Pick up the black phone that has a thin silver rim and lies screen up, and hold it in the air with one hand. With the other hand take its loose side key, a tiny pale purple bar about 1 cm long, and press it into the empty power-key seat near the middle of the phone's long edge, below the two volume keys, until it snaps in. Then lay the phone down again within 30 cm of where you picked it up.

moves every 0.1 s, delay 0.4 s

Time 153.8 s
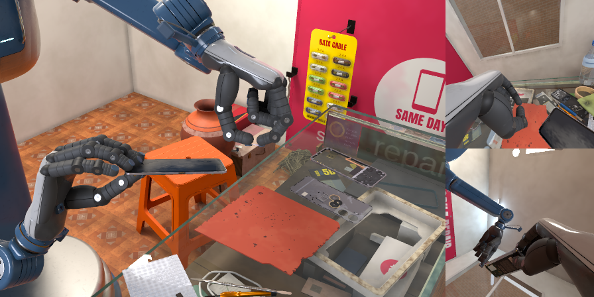C533 R464613406597476500478410538000t522556676i530578678m506577678r482576673l461575655e308665422 L517614422507592461403515518000t525447654i526421657m509436592r486440581l469441574e484614553

R515478504485496497500 L499470511487494501500
R515480504485496497500 L500474509487494501500e497505504
R515483503486496497500 L501478506487495501500t500497499i501504497
R515486503486496497500 L502480504487494501500
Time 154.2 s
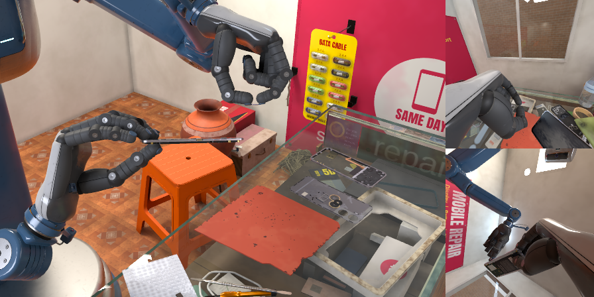C533 R471602410596475513473422557000t522556676i530578678m506577678r482576673l461575655e316658407 L516595428512582443401517504000t525447654i526421657m509436592r486440581l469441574e484615557

R517490502486496496500t497523492i498480491 L502484502487494501500
R518492500486497496500 L503487500486494501500
R520495500487497496500 L504490498486494501500
R521497499487497495500 L504493496486494500500
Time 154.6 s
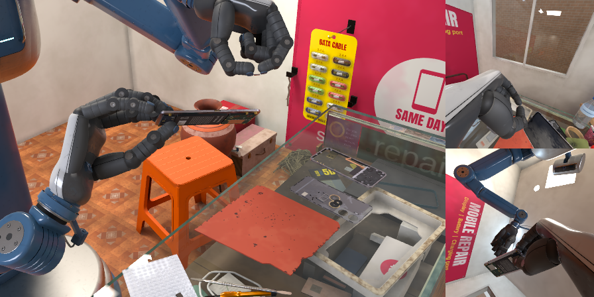C533 R477595412594475522467436569000t522556676i530578678m506577678r482577673l461575655e326648396 L516584431516571431401515493000t525447654i526421657m509436592r486440581l469441574e482617559

R522501499487497494500 L504496494486494500500
R523504498486497494500 L505499492486494501500e487517492
R524506498486497495500 L506501490486494501500
R524506497487498495500 L506504489486494501500
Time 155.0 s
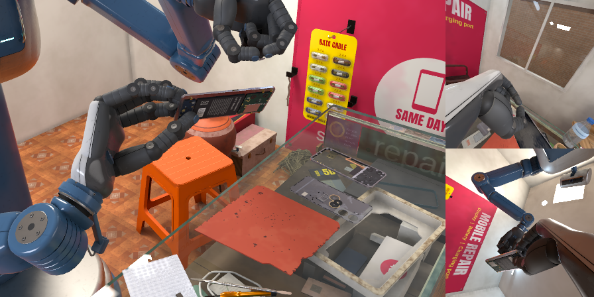C533 R486592413591474533458456580001t521555677i530577678m506576678r482576673l461575655e339639390 L518576430522554419402510481000t524447655i526421656m509436592r486440581l469441574e478623557

R524507497487498494500 L506506488486494500500
R522508497488497494500 L505507488487495500500
R517505498490497496500 L505506490489495501500
R511503499492498498500t498525490i499483492m501492496r500498500 L503505493492496501500
